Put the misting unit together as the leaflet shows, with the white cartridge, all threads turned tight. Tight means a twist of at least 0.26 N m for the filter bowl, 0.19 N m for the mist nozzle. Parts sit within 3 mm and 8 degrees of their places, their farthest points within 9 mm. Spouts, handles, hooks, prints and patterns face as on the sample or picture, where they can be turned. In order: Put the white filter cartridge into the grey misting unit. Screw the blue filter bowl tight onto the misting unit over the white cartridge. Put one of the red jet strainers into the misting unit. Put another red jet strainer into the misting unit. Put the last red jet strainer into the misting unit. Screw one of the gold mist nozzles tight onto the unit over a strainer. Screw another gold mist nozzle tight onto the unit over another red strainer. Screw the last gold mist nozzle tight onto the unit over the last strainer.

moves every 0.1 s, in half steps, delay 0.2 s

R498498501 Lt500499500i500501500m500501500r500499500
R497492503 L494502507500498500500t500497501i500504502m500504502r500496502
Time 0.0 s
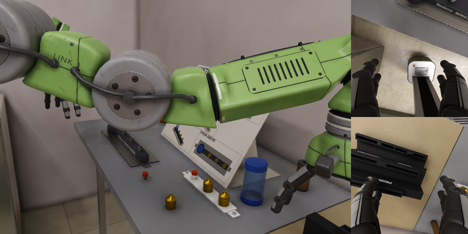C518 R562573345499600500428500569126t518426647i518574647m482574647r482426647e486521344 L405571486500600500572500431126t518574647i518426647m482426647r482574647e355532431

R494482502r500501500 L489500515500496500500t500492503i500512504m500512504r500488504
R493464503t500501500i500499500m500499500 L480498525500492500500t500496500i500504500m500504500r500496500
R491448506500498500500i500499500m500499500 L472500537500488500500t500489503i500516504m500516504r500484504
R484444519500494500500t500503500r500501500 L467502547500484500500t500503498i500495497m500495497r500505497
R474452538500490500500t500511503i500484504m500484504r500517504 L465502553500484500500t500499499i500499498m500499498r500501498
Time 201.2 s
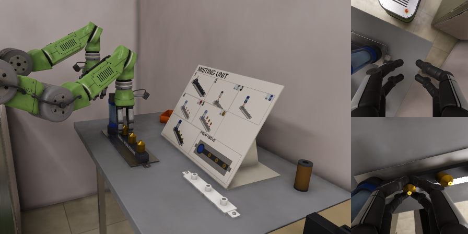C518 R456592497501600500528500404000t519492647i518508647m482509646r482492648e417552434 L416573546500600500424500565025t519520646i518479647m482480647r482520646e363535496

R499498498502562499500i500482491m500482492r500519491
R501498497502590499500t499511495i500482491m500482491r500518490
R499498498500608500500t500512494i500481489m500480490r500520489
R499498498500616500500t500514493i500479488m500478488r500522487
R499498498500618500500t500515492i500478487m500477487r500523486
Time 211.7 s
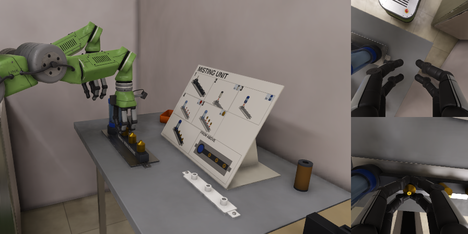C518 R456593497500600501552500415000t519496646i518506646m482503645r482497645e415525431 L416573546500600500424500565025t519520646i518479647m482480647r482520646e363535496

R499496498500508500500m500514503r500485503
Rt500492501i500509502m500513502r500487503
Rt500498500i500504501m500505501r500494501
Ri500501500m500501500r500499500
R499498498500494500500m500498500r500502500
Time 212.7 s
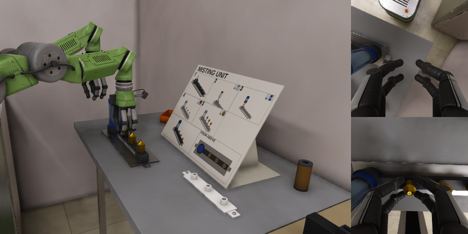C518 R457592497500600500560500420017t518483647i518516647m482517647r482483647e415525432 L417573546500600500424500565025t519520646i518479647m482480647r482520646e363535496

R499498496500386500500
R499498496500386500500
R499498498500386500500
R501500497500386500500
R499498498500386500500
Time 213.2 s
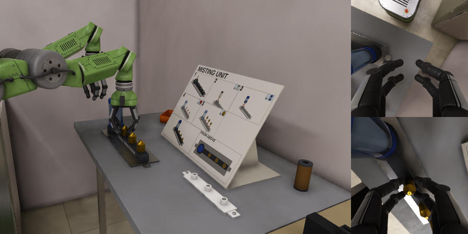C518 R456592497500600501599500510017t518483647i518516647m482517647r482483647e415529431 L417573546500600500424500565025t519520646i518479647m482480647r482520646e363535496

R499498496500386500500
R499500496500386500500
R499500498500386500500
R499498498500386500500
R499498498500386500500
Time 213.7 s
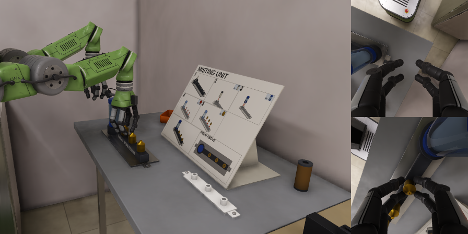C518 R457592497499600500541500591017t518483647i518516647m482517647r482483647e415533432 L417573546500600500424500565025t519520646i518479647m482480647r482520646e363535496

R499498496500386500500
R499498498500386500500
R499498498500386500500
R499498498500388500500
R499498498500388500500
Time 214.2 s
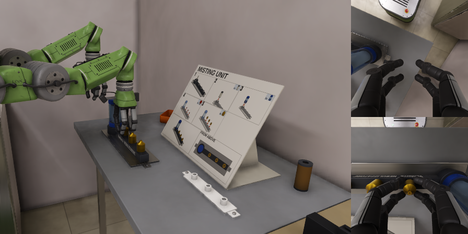C518 R457592497500600499441500581017t518483647i518516647m482517647r482483647e416537432 L417573546500600500424500565025t519520646i518479647m482480647r482520646e363535496

R499500496500386500500
R497500497500386500500
R499498498500386500500
R499498498500386500500
R499498498502386499500
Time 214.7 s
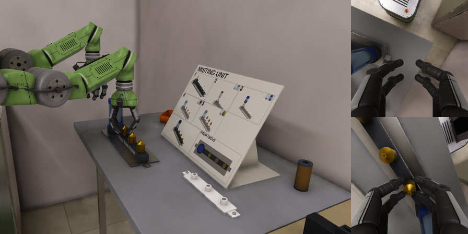C518 R456592497500600499400500490017t518483647i518516647m482517647r482483647e416541433 L417573546500600500424500565025t519520646i518479647m482480647r482520646e363535496

R499498496502386499500t500503500i500497500m500496500r500504500
R499498496500386500500t500505500i500495500m500494500r500506500
R499500496500388500500t500505500i500495500
R499500498500402500500t500505500i500495500m500494500r500506500
R499498498500424500500t500505500i500495500m500494500r500506500
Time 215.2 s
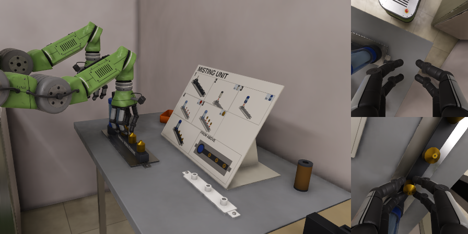C518 R456592497501600500459500409011t518487647i518514647m482513647r482487647e416545433 L417573546500600500424500565025t519520646i518479647m482480647r482520646e363535496

R499498498500456500500t500505500i500495500m500494500r500506500
R499498496500484500500t500505500i500495500m500500499r500506499
Rt500503498i500496498m500494497r500505497
Rt500508496i500488494m500485493r500513494
R501500497500506500500t500512493i500483490m500480490r500518490
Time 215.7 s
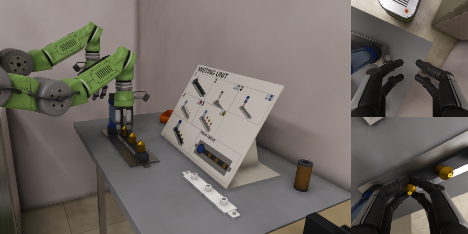C518 R456592497501600500505500400000t518492647i518508647m482509647r482493647e416547433 L416573547500600500424500565025t519520646i518479647m482480647r482520646e363535496

R499498498502530499500i500484492
R499496498502560499500i500483492m500481491r500518491
R501496497500588500500t500512494i500482490m500480489r500520489
R501498497500606500500t500510495i500484492m500482491r500518491
R499498498500614500500t500512494i500482490m500480489r500520489
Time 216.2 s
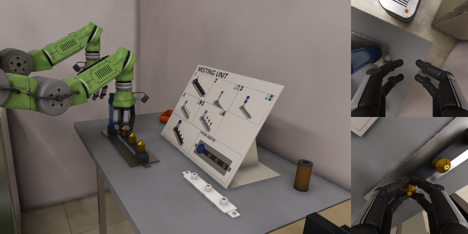C518 R456593497501600500475500403000t519495645i518505645m482506646r482495646e416547433 L417573546500600500424500565025t519520646i518479647m482480647r482520646e363535496

R499496498500616500500t499514493i500480489m500477488r500522488
R501498497500616500500i500479488m500476487r500523487
R501498497500614500500
R499496496500614500500i500479488
R499496498500614500500
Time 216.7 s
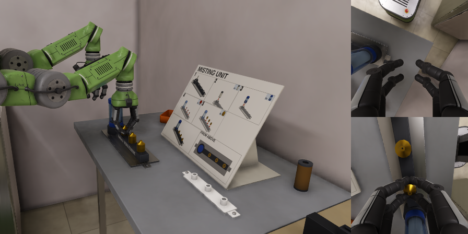C518 R457593497500600499404500473000t519497644i518504645m482503645r482497645e416542433 L417573546500600500424500565025t519520646i518479647m482480647r482520646e363535496

R499496498500616500500t500512494
R499496498500616500500e503486501
R499496498500614500500
R501496497500614500500t499513493i500480489r500521488
R501496497500616500500
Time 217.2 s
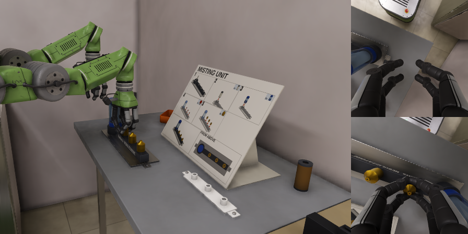C518 R456593497499600499429500570000t520497645i518503645m482503645r482497645e416537432 L417573546500600500424500565025t519520646i518479647m482480647r482520646e363535496

R499496498500616500500m500478487
R499498496500616500500
R499498496500614500500r500522487
R499498496500614500500
R499498496500614500500t499511494i500484491m500481490r500518490
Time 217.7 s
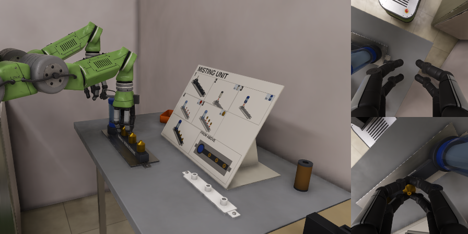C518 R456593497499600500526500596000t519497645i518503645m482503645r482497645e416532432 L417573547500600500424500565025t519520646i518479647m482480647r482520646e363535496

R499496496500616500500t499509496i500488494m500483492r500515493
R499496496500616500500t499513493i500486492m500480489r500516491
R499498496502616499500t499515492i500486492m500476487r500518490
R499496498502616499500t499519490i500484490m500471484r500518489
R499496496500616500500
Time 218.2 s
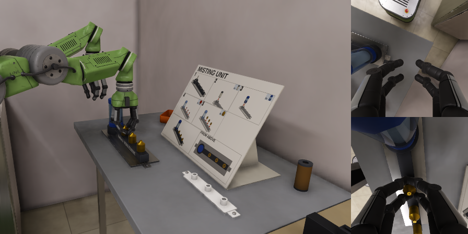C518 R457593497500600500597500525000t519493647i518499643m482509648r482501644e415526432 L417573547500600500424500565025t519520646i518479647m482480647r482520646e363535496

R499498498500616500500
R499498498500616500500
R499498498500612500500t499517491i500488493m500474486r500513492
R499498498500600500500t499510494i500496497m500483490r500504496
R497498499500580500500t500495498i500513502m500501496r500487502
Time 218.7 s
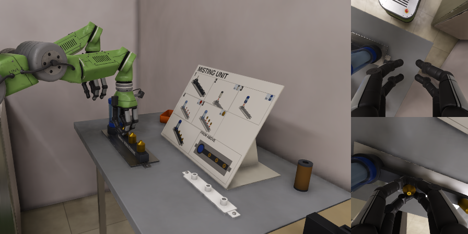C518 R457593497500600500570500428000t519491648i518499643m482510649r482502643e415524431 L417573546500600500424500565025t519520646i518479647m482480647r482520646e363535496

R499498498500546500500t500485500i500525504m500513498r500474504
Rt500485500i500529505m500513499r500471505
R499494498502504499500i500530505m500511500r500467505
Ri500514501r500483501e503546501
Ri500502500r500496500
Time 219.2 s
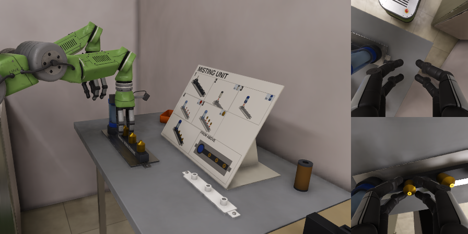C518 R456593497500600500529500404027t519477647i518520646m482521647r482481646e415524432 L417573546500600500424500565025t519520646i518479647m482480647r482520646e363535496

R499500498500498500500i500497500r500503500
R499500498500484500500i500496500
R499498496500466500500r500503500
R499498496500444500500
R498498494500424500500
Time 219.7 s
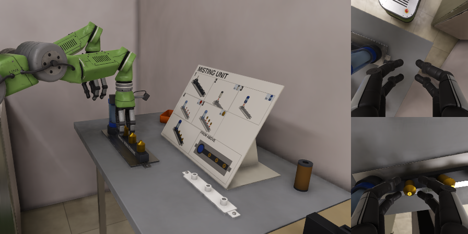C518 R457593497500600500537500407035t519475647i518526647m482525647r482474647e415524431 L417573547500600500424500565025t519520646i518479647m482480647r482520646e363535496

R494500491500408500500
R494500485500400500500
R497500482500400500500
R503498480502404499500
R506498483502420499500
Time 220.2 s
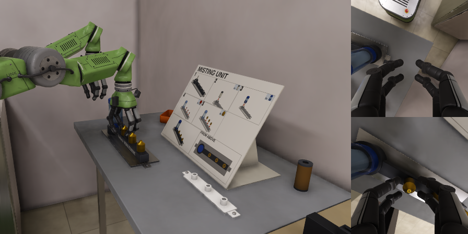C518 R456593495500600500591500459035t519475647i518525647m482525647r482475647e414528430 L417573547500600500424500565025t519520646i518479647m482480647r482520646e363535496

R506500487500440500500t500504500i500497500m500497500r500503500
R504500494498466501500t500506500i500495500m500495500r500505500
Rt500506500i500495500m500495500r500505500
Rt500506500i500495500m500495500r500505500e501540502
Rt500501500i500495500m500494500r500505500e500540500
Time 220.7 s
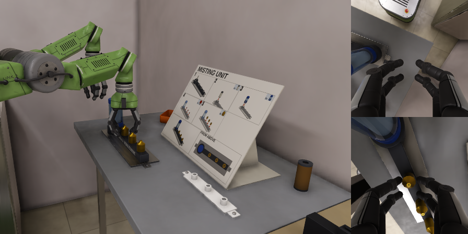C518 R457593493500600500599500513028t519479647i518522647m482522647r482478647e414531428 L417573546500600500424500565025t519520646i518479647m482480647r482520646e363535496

Rt500500499i500495500m500495500r500505500e500540500
Ri500499500m500494500r500505500e500540500
Rm500494500r500505500e500540500
Ri500500499m500495500r500505500e500540500
Ri500497499m500498499r500501499e500540500
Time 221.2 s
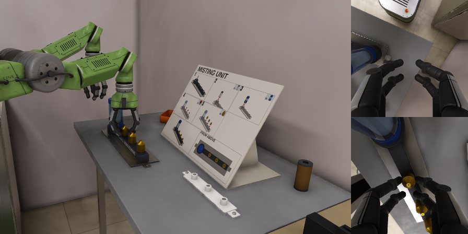C518 R457593493500600500599500512025t519479647i518519647m482514647r482485647e415530428 L417573546500600500424500565025t519520646i518479647m482480647r482520646e363535496

Rt500514495i500479492m500482491r500518492e500540500
Rt500526488i500462480m500467479r500533480e500540500
Rt500534482i500454469m500461470r500540471e500540500
Rt500533482m500465473r500535473e500540500
Ri500455469r500535473e500540500
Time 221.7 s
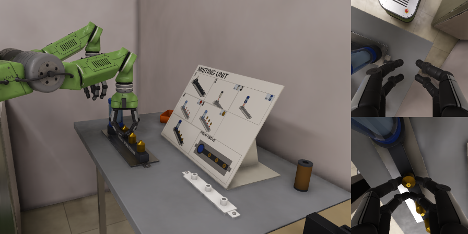C518 R457593493500600500599500512020t519481646i518517646m482504643r482494643e415530428 L417573546500600500424500565025t519520646i518479647m482480647r482520646e363535496

Re500540500
Rt500533482e500540500
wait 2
R499498496502502499500
R497498497502510499500
R495496498500520500500
R495496498500528500500
R495498498500532500500
R492496497500532500500
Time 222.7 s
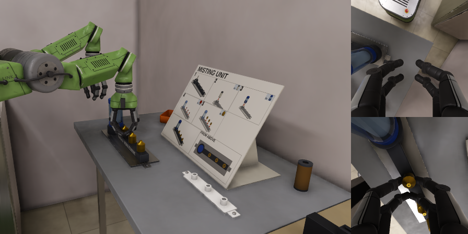C518 R457593493500600500600500505019t518481646i518517646m482504643r482495643e414530428 L417573546500600500424500565025t519520646i518479647m482480647r482520646e363535496

R493496498500532500500
R495498498503526501500
R497498497503516501500
R497496497500512500500
R497496497500512500500
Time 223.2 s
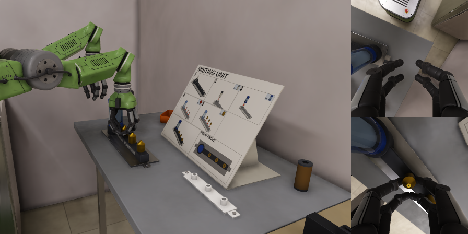C518 R456593493500600501598500479019t517481646i518517646m482504643r482495643e413529427 L417573547500600500424500565025t519520646i518479647m482480647r482520646e363535496

R497498497500512500500
R497498497500512500500
R497496497500512500500
R497498497502510499500
R497498499502510499500
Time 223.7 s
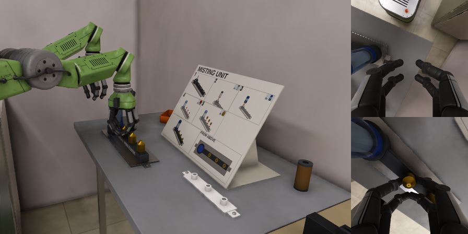C518 R455593493500600500596500471020t517481646i518517646m482504643r482495643e413528427 L417573547500600500424500565025t519520646i518479647m482480647r482520646e363535496

R497496497500510500500i499454469
R497498497500510500500i499454469
R497498497500512500500i498454469
R497498497500516500500i498454469
R498498494500496500500i498454468
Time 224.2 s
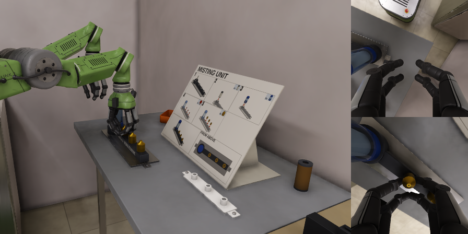C518 R455593493500600501593500464020t517481646i518517646m482504643r482495643e413528427 L417573546500600500424500565025t519520646i518479647m482480647r482520646e363535496

Ri498454468
Ri498454468
Ri498454468
Ri498454469
Ri498454469
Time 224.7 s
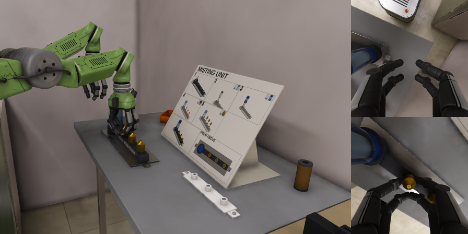C518 R455593494500600501593500464018t519482646i518517646m482504643r482495643e413528428 L417573547500600500424500565025t519520646i518479647m482480647r482520646e363535496

R497498493500502500500i498454468
R495498493500510500500i498454468
R494498491500516500500i498454468
R494498491500518500500i498454469
R493498492500520500500i498454469
R492498490500520500500i498454469
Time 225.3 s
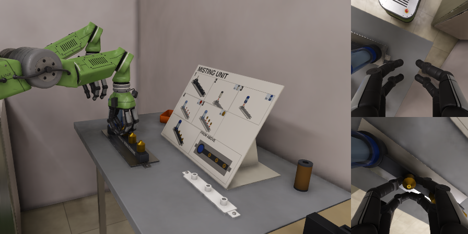C518 R455593494500600501590500456019t518482646i518517646m482504643r482495643e413528427 L417573547500600500424500565025t519520646i518479647m482480647r482520646e363535496

R494498490500516500500i498454469
Ri498454469
Ri498454469
Ri498454469
Rt501531482i498454468
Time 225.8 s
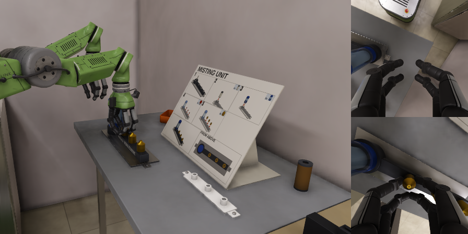C518 R455593494501600502584500446019t518482646i518517646m482504643r482495643e412527427 L417573547500600500424500565025t519520646i518479647m482480647r482520646e363535496

R498498494500500500500i498454468
Ri498454468
Ri498454469
Rt499530484i498454468
R494498490t499529485i498455469
Ri498456469
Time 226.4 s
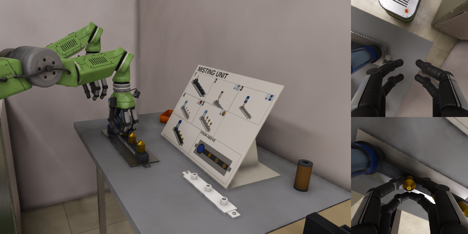C518 R455593495501600502584501446015t520484644i518515646m482504643r482495643e413527427 L417573547500600500424500565025t519520646i518479647m482480647r482520646e363535496

Rt499524488i500461475m500470479r500530479
R492498486t499510496i500481492m500487493r500513493
R491498482498502501500t500499500i500500501m500502500r500498500
R491500482i500501500m500504500r500497500
Rt500499499i500501499m500504500r500496500
Rt499500499i500500499m500504500r500496500
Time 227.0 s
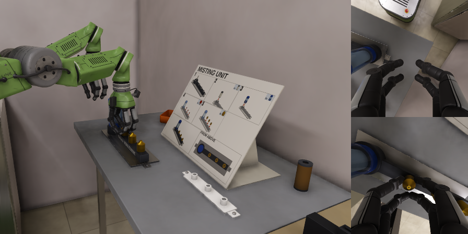C518 R455592494501600502584500445020t520482646i518517647m482506643r482493644e413527427 L417573547500600500424500565025t519520646i518479647m482480647r482520646e363535496

Rt499498499i500502499m500505501r500494501
Rt499493500i500506499m500515502r500486502
Rt498491500i500507499m500515502r500487502
Rt499493501i500504500m500512502r500489502
Rt499499501
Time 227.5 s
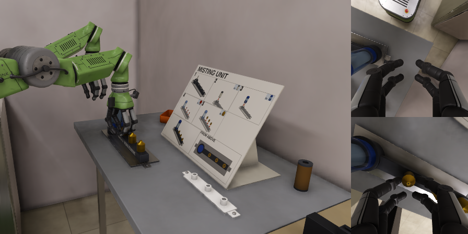C518 R454593493501600501584500445031t519476645i518522646m482516644r482483645e412527427 L417573546500600500424500565025t519520646i518479647m482480647r482520646e363535496

Rt500503501m500503501
hold
hold
Rt500501500
hold
hold
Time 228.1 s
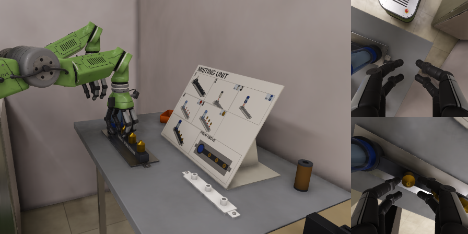C518 R454593493501600501584500445035t518474647i518525646m482525646r482475646e412527427 L417573546500600500424500565025t519520646i518479647m482480647r482520646e363535496

R497488497498498501500
R499474496498496501500t500498500i500503500m500503500r500497500
R502452495498488501500
R505432490500478500500t500497500i500503500r500497500
R506414483500464500500t500495500i500505500m500505500r500495500
R508408477500456500500t500497500i500503500m500503500r500497500
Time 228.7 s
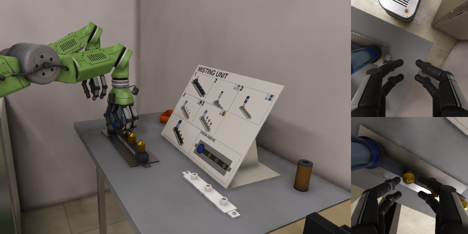C518 R454588492500600500586500449038t518473647i518527647m482527646r482473646e413525427 L417573546500600500424500565025t519520646i518479647m482480647r482520646e363535496

R511406474500452500500t500493500i500507500m500507500r500493500
R512408471498450501500t500498500i500503500m500503500r500497500
R513418473498452501500t500493500i500507500m500507500r500493500
R511432479498456501500
R507452484500466500500t500496500
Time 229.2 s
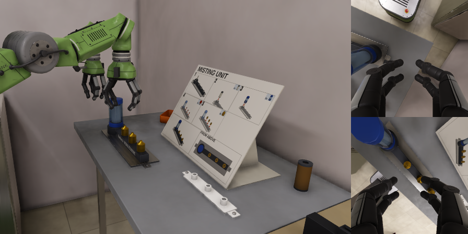C518 R457564487500600501599500486051t518467647i518533647m482533646r482467646e413518425 L416573546500600500424500565025t519520646i518479647m482480647r482520646e363535496

R505472490500480500500
R502488493498490501500
hold
R497500499500500500500
hold
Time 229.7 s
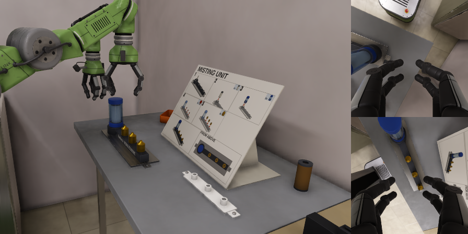C518 R459553484500600500599500512060t518462647i518538647m482538646r482462646e415516425 L417573546500600500424500565025t519520646i518479647m482480647r482520646e363535496

hold
hold
hold
hold
hold
